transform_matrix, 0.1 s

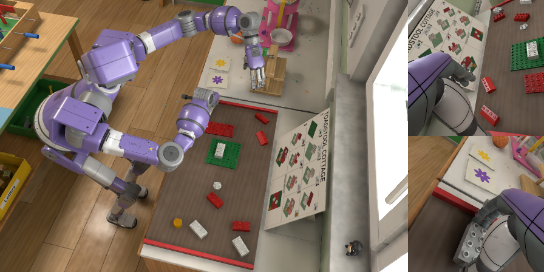R 438 224 29, 0 -1 -100, 14 99 -1, 64, tips 15 8 124, 24 87 125, 6 87 125, -10 40 66. L 599 278 220, 0 0 -100, -50 86 0, 96, tips 15 12 123, 21 -106 124, 4 -106 125, -13 -107 122. Base. Camera 664 -801 1290, -13 56 -81, 97 24 0
right matrix: -0.989 0.145 -0.003 0.438 0.145 0.989 -0.008 0.224 0.002 -0.008 -1.000 0.029; gripper: 0.064; thumb: 0.015 0.008 0.124; index: 0.024 0.087 0.125; middle: 0.006 0.087 0.125; ring: -0.010 0.040 0.066
left matrix: -0.865 -0.502 -0.002 0.599 -0.502 0.865 0.002 0.278 0.001 0.002 -1.000 0.220; gripper: 0.096; thumb: 0.015 0.012 0.123; index: 0.021 -0.106 0.124; middle: 0.004 -0.106 0.125; ring: -0.013 -0.107 0.122
base: 0.000 0.000 0.000

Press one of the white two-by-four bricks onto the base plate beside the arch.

right matrix: -0.989 0.145 -0.003 0.438 0.145 0.989 -0.007 0.224 0.002 -0.007 -1.000 0.030; gripper: 0.046; thumb: 0.015 0.012 0.124; index: 0.024 0.083 0.125; middle: 0.006 0.083 0.125
left matrix: -0.865 -0.502 -0.002 0.599 -0.502 0.865 0.002 0.277 0.001 0.002 -1.000 0.220
